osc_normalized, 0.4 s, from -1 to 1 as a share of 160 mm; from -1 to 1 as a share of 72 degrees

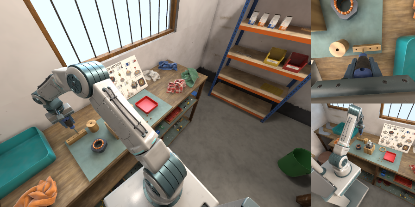R 626 221 164, 0 0 -100, -15 99 0, 31. Base. Camera -15 100 781, 53 -43 -73, -63 -77 0

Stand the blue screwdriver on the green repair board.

[-0.001, 0.003, -0.038, 0.000, 0.002, -0.007, 0.06, 0.000, 0.000, 0.000]
